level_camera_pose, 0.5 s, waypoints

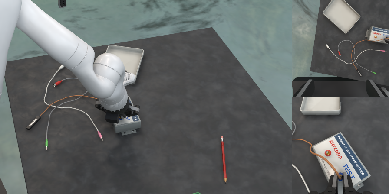R -39 992 1024, 10 87 49, 98 0 -20, 8. L -229 723 1221, 0 100 0, 51 0 -86, 85. Camera 1903, 3 67 74, 100 -4 0
R490748506510587549598500480008 L443681555500600500551500414085

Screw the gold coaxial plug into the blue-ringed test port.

R491748506501587550600500497023
